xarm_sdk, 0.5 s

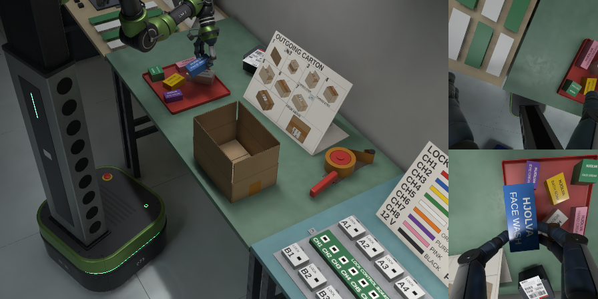R 441 -236 176, -11 6 -99, 29 96 3, 39, tips 0 -28 145, 12 28 147, -12 28 146. L 442 243 197, 22 -13 -97, 1 -99 14, 126, tips 0 103 127, 12 -102 129, -12 -103 129. Base. Camera -947 -1543 1513, 55 47 -69, 66 -75 1
right.set_servo_cartesian([441.3, -236.0, 175.6, 178.4, -7.1, 163.6])
right.set_gripper_position(264)
right.move_thumb(0.0, -28.3, 145.0)
right.move_index(11.5, 28.0, 146.9)
right.move_middle(-11.5, 28.0, 146.4)
left.set_servo_cartesian([441.9, 243.1, 197.1, 172.0, -12.2, 2.5])
left.set_gripper_position(850)
left.move_thumb(0.0, 103.0, 127.0)
left.move_index(11.5, -102.1, 128.9)
left.move_middle(-11.5, -102.6, 128.6)
base.move(0.0, 0.0, 0.0)

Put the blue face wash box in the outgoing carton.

right.set_servo_cartesian([380.2, -338.0, 259.4, 180.6, -6.2, 165.6])
right.set_gripper_position(166)
right.move_thumb(0.0, -9.7, 139.2)
right.move_index(11.5, 12.0, 142.8)
right.move_middle(-11.5, 12.5, 142.5)
left.set_servo_cartesian([441.7, 243.0, 197.4, 172.0, -12.2, 2.5])
left.move_thumb(0.0, 103.1, 127.1)
left.move_index(11.5, -102.4, 128.7)
left.move_middle(-11.5, -102.9, 128.8)
